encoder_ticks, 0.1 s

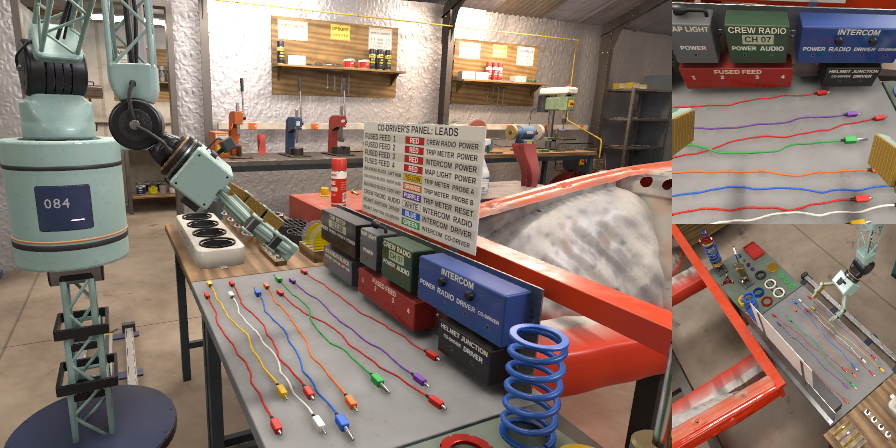R joints -16 54 125 -65 -49 3, 655 420 239, 13 75 -65, 98 -19 -3, 176. Torso joints 318. Camera 1513 123 483, -88 42 -23, 42 91 1
1865,2664,3469,1307,1494,2085,176,318

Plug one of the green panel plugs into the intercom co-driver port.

1902,2694,3489,1210,1386,2078,176,318
